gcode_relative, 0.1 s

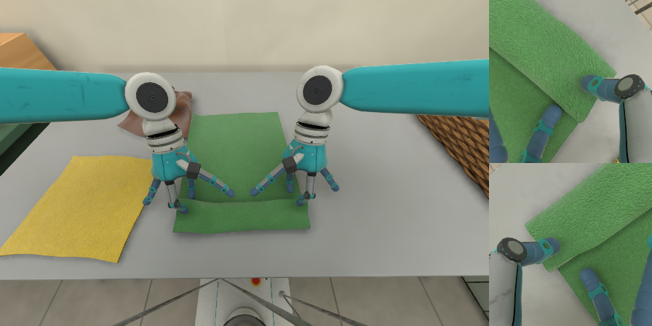R 316 -113 41, -46 7 -89, 88 17 -44, 31, tips 0 -22 123, 95 0 110, 0 22 123, -96 0 109. L 300 122 40, -45 -13 -88, -89 5 45, 31, tips 0 22 123, 96 0 108, 0 -22 123, -91 0 113. Base. Head 0 54. Camera 149 0 394, 58 0 -81, 0 -100 0

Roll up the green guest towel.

T1 G91 G1 X-0.6 Y-0.2 Z2.9 A0.8 B-2.6 C0.5 S30.8
T2 G91 G1 X-0.8 Y0.3 Z2.8 A-0.4 B-3.1 C-0.5 S30.8
